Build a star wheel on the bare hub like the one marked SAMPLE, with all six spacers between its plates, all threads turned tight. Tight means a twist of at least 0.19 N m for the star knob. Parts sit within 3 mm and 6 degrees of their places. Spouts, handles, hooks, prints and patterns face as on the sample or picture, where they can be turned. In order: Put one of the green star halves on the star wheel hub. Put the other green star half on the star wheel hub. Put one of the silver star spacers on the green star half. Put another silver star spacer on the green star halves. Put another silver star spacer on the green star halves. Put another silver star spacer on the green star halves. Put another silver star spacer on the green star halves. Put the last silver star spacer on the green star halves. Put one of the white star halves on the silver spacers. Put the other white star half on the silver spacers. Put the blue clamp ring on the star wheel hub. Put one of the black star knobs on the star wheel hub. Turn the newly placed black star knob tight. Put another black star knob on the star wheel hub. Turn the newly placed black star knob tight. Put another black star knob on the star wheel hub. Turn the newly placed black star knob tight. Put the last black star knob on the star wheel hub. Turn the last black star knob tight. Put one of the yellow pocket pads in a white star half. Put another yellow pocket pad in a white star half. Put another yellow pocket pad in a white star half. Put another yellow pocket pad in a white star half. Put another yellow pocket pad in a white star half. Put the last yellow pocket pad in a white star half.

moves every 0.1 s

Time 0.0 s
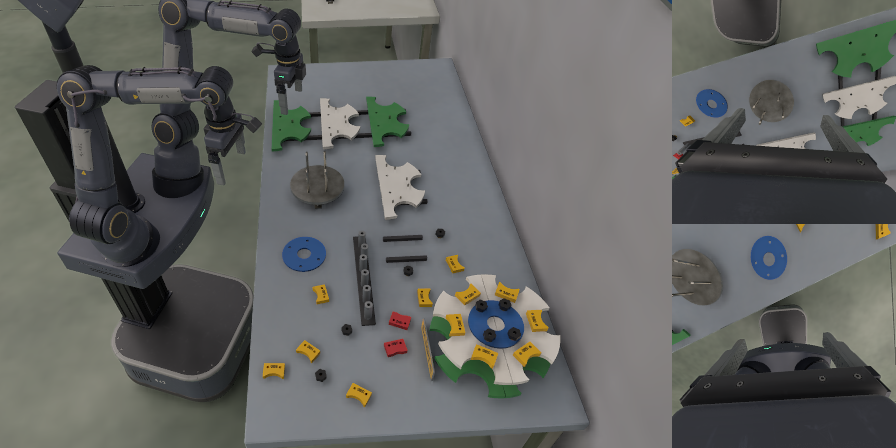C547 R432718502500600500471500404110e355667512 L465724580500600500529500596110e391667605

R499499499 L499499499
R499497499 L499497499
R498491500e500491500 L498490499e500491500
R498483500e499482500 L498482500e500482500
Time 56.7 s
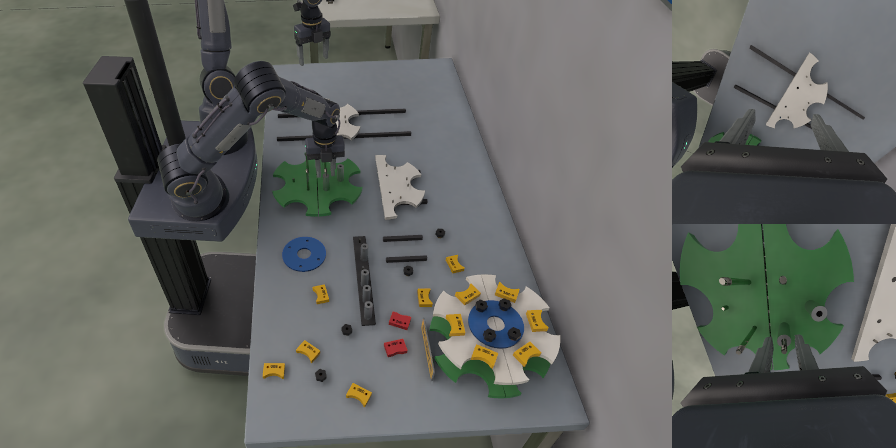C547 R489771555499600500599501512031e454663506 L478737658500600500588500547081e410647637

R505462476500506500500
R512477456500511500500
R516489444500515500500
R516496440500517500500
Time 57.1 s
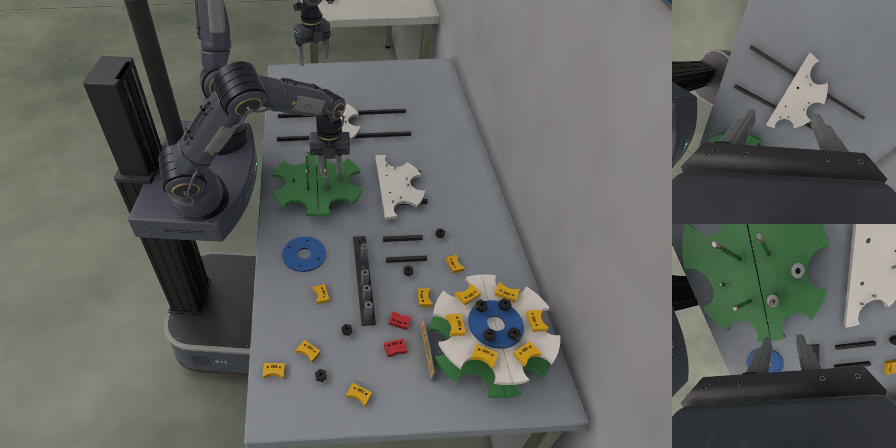C547 R493759539500600500600500497035e446657494 L478737658500600500588500547081e410647637

R515501441500517500500
R516504440500516500500
R517506441499516500500
R517508440499517500500
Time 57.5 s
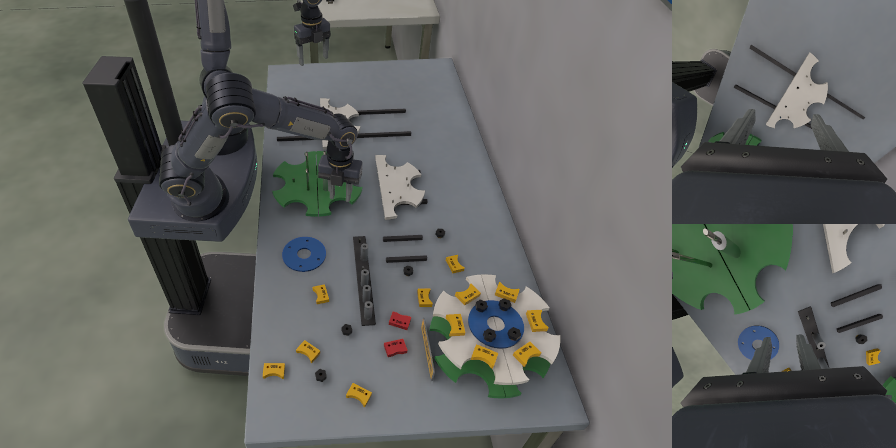C547 R501761513499600500596501472035e443658485 L478737658500600500588500547081e410647637

R516511440500516499500
R516513442500515499500
R516514441499516500500
R516516442499516500500
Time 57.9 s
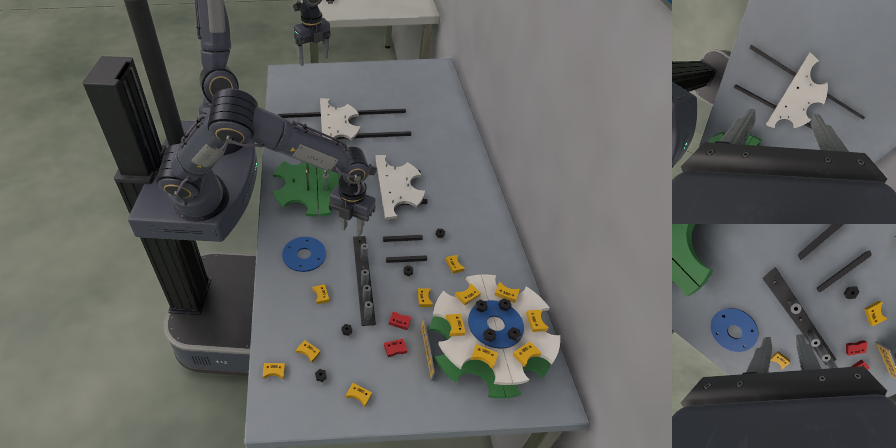C547 R508767487499600500586501450035e445663477 L478737658500600500588500547081e410647637

R515518444500516499500
R515520445500516499500
R513520453500513500500
R510519461499510500500
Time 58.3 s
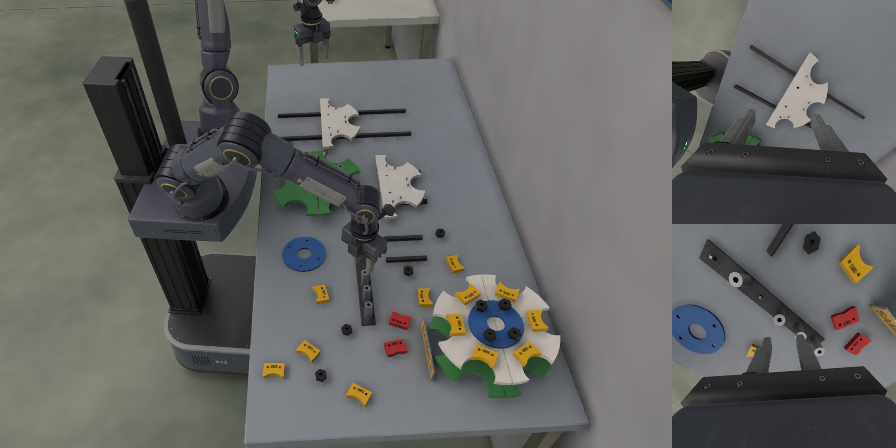C547 R515775464499600500573501431035e451672470 L478737658500600500588500547081e410647637

R506517476499507499500
R502514490
R500507498
R499502500500500500500
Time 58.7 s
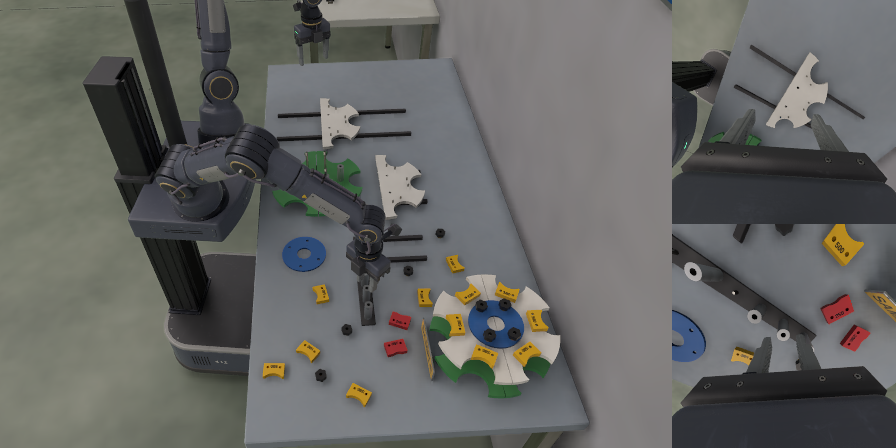C547 R516781457500600500568500427035e453677467 L478737658500600500588500547081e410647637

hold
R499499500
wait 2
R500499501
hold
R499499501
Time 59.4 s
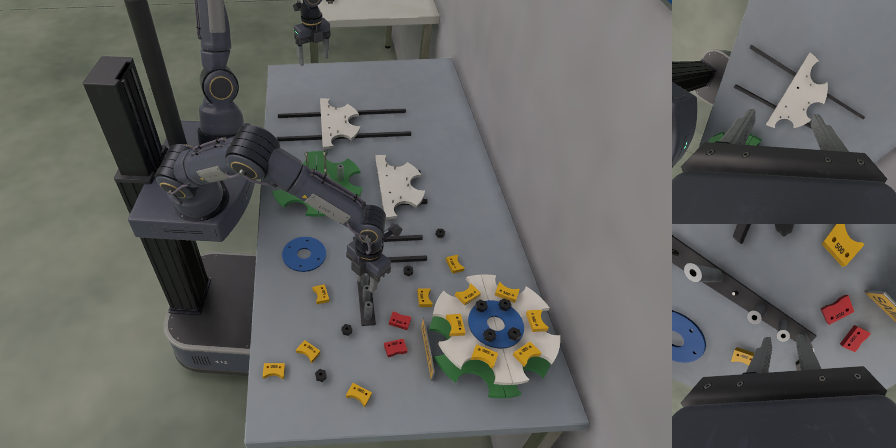C547 R517782457500600500568500427035e454677467 L478737658500600500588500547081e410647637

hold
hold
R499499500
R499502500
R499507501
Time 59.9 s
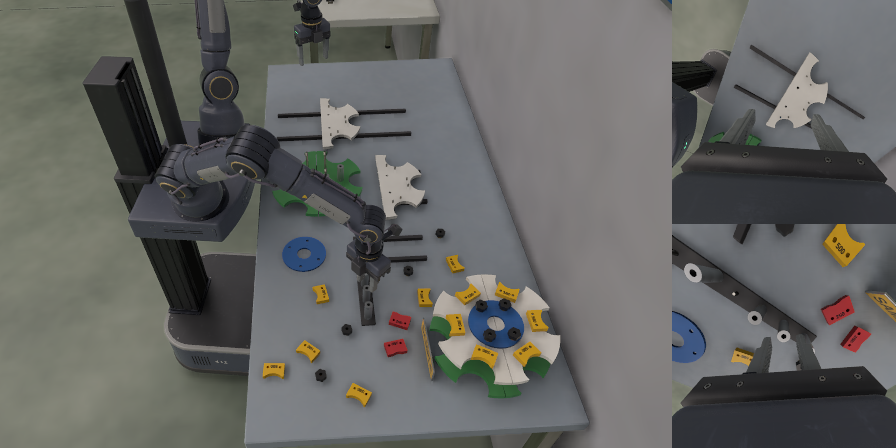C547 R517782457500600500568500427035e454677467 L478737658500600500588500547081e410647637

R499514501
R499519500
R499518500
R499514500
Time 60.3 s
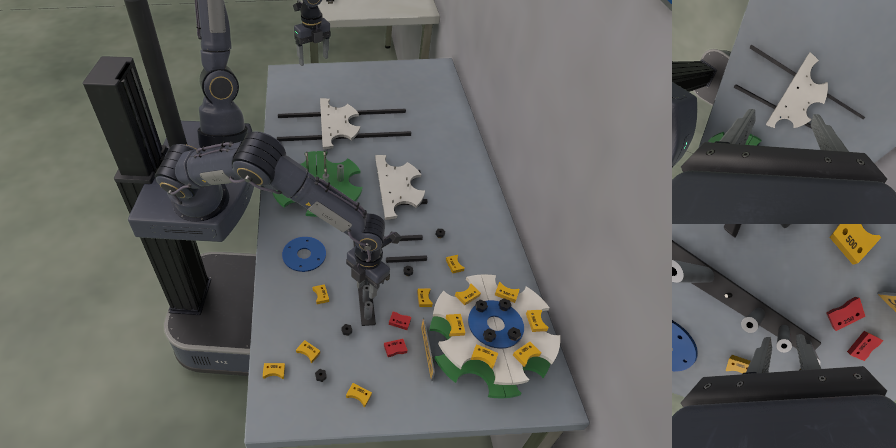C547 R516790458500600500568500427035e456681467 L478737658500600500588500547081e410647637

R499508500
hold
hold
R499499500500500500474
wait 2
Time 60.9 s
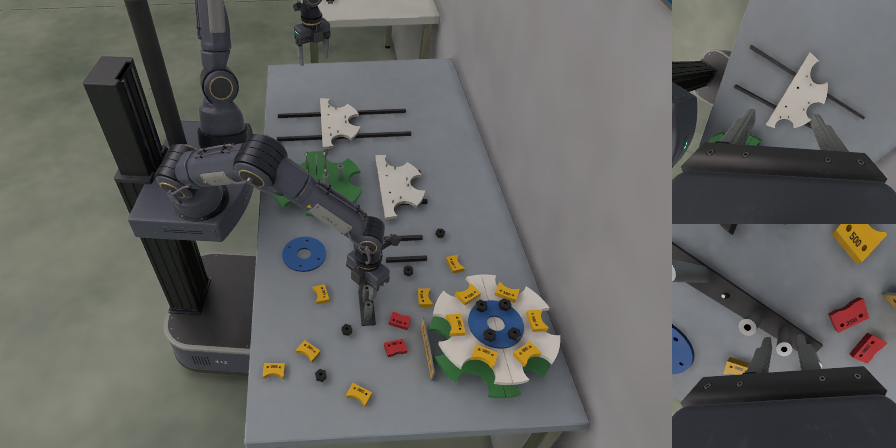C547 R516791457500600500568500427035e457682466 L478737658500600500588500547081e410647637

hold
hold
hold
hold
hold
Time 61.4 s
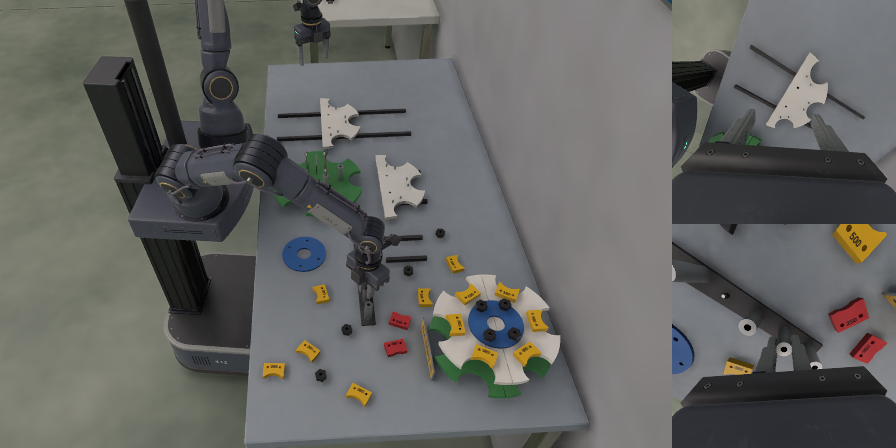C547 R516791457500600500568500427019e457682466 L478737658500600500588500547081e410647637

R499490500
R499480501
R496467508500498500500
R491459518500495500500
